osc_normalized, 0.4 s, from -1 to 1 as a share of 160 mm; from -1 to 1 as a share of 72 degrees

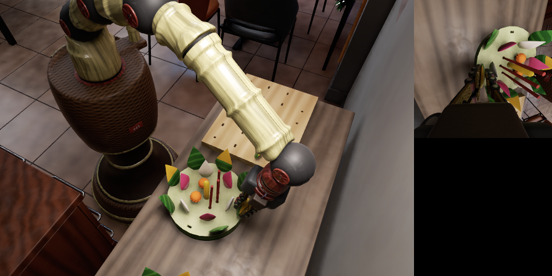R 746 17 903, -26 -10 -96, -90 -34 28, 11. Base. Camera 935 -266 1640, -46 39 -80, 66 75 -1

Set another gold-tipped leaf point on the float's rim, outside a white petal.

[0.005, -0.001, -0.064, 0.000, 0.000, 0.000, 0.84, 0.000, 0.000, 0.000]
